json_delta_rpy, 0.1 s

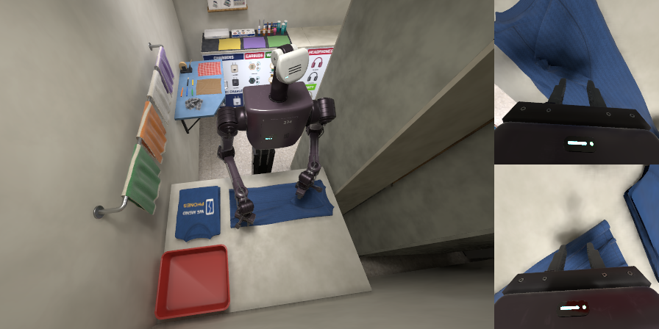R 415 -202 103, 13 -8 -99, -49 -87 0, 40. L 284 179 113, 7 8 -99, 76 -65 0, 41. Base. Camera 682 -200 1212, -52 5 -85, 12 99 -2

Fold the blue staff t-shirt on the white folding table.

{"left": {"position": {"x": 0.4, "y": -2.1, "z": -0.5}}}
